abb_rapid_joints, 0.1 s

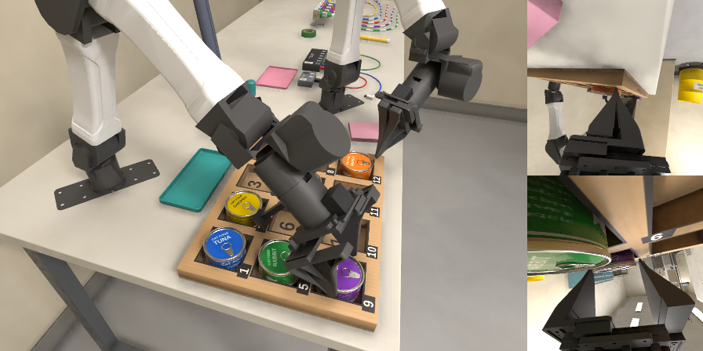R joints 30 20 112 -2 93 2, 489 -60 41, 69 34 -64, -44 90 0, 75. L joints -3 -3 135 40 38 -81, 316 205 36, 12 -79 -61, 99 15 0, 0. Camera 664 -295 447, -65 40 -64, 53 85 -1
T_ROB_R: MoveAbsJ [30.0,20.2,112.2,-2.3,92.9,2.4], vmax, fine, tool0;
T_ROB_R: g_MoveTo 75.0;
T_ROB_L: MoveAbsJ [-3.0,-2.6,135.0,39.8,37.8,-80.5], vmax, fine, tool0;
T_ROB_L: g_MoveTo 0.0;

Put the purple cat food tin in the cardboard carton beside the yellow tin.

T_ROB_R: MoveAbsJ [30.0,20.2,112.3,-2.4,92.9,2.4], vmax, fine, tool0;
T_ROB_R: g_MoveTo 72.8;
